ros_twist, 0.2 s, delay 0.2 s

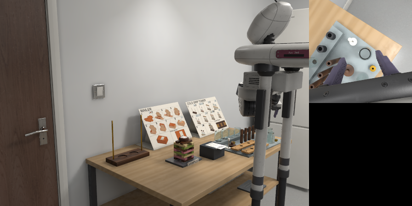R 438 -723 966, 28 -28 -92, -71 -71 0, 68. Base. Camera -399 1339 1419, 69 -70 -17, -71 -70 -1

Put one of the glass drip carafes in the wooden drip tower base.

twist: {linear: {x: -0.001, y: -0.005, z: -0.010}, angular: {x: 0.00, y: 0.00, z: 0.00}}
gripper: {position: 0.068}
cmd_vel: {linear: {x: 0.000, y: 0.000}, angular: {z: 0.00}}
